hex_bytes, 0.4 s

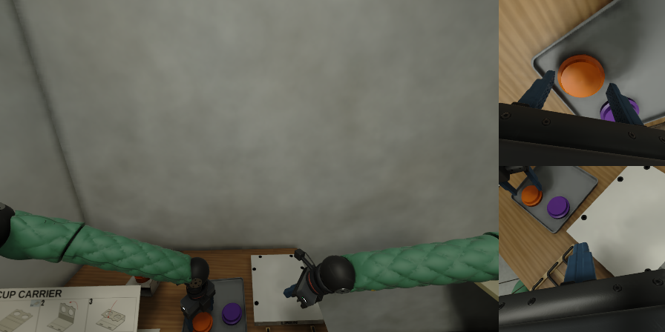R 128 598 456, -51 79 34, 56 0 83, 0. L -175 732 470, 0 100 0, 63 0 78, 78. Base. Camera 1555, 0 32 95, 100 0 0

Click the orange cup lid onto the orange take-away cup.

7FC8017FB800800800FEE7ED7FE89F8008008004A7800800800
